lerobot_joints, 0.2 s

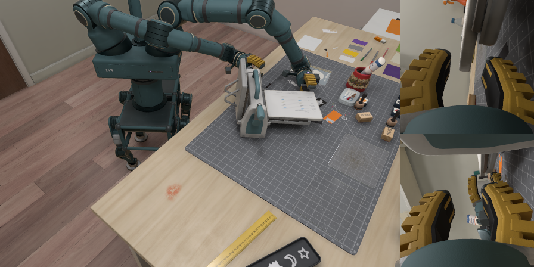R joints -55 105 48 72 7 -80 28, 236 548 108, 70 71 0, 0 0 -100, 32. L joints 66 57 -30 74 -67 -101 126, 324 744 73, 100 -1 0, 0 0 -100, 36. Torso joints 20. Camera 1232 349 769, -68 -3 -73, -5 100 0
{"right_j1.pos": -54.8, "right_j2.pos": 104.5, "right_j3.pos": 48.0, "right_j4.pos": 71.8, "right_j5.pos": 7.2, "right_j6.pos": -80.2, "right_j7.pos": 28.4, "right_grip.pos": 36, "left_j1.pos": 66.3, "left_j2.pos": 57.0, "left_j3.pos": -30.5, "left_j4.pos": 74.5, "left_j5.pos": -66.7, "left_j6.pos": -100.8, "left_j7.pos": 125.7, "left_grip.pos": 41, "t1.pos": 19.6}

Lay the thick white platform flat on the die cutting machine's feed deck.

{"right_j1.pos": -55.1, "right_j2.pos": 102.4, "right_j3.pos": 49.3, "right_j4.pos": 74.5, "right_j5.pos": 8.8, "right_j6.pos": -81.9, "right_j7.pos": 26.9, "right_grip.pos": 34, "left_j1.pos": 69.3, "left_j2.pos": 55.1, "left_j3.pos": -29.7, "left_j4.pos": 76.1, "left_j5.pos": -69.5, "left_j6.pos": -102.8, "left_j7.pos": 125.3, "left_grip.pos": 39, "t1.pos": 20.0}
